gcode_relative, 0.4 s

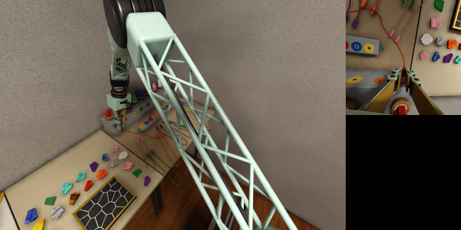R 766 541 104, -8 19 -98, -77 61 18, 11. Base. Head -2 40. Camera 65 207 775, 77 -3 -64, -4 -100 0

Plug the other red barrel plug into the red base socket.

G91 G1 X4.2 Y3.6 Z-0.3 A0.0 B0.0 C0.0 S0.0
